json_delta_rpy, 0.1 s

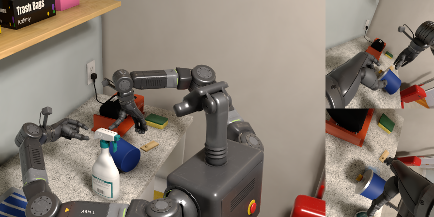R 509 -115 1008, -7 46 -89, -6 -89 -45, 96, tips 15 -35 108, 21 128 109, 4 129 110, -12 129 106, -30 121 88. L 561 35 1053, -58 -71 -41, -77 64 -1, 33, tips 15 -14 124, 15 -79 125, 7 -44 74, -10 -40 66, -21 -39 60. Base. Camera -387 833 1831, 53 -70 -48, -78 -62 5

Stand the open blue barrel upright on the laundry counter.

{"right": {"position": {"x": 0.2, "y": 0.5, "z": -3.1}, "thumb": {"thumb_x": -0.3, "thumb_y": 5.9, "thumb_z": 5.7}, "index": {"index_x": 0.1, "index_y": -5.1, "index_z": 3.3}, "middle": {"middle_x": -0.1, "middle_y": -6.0, "middle_z": 4.1}, "ring": {"ring_x": -0.1, "ring_y": -4.0, "ring_z": 4.1}, "little": {"little_x": 1.8, "little_y": -5.3, "little_z": 6.1}}}
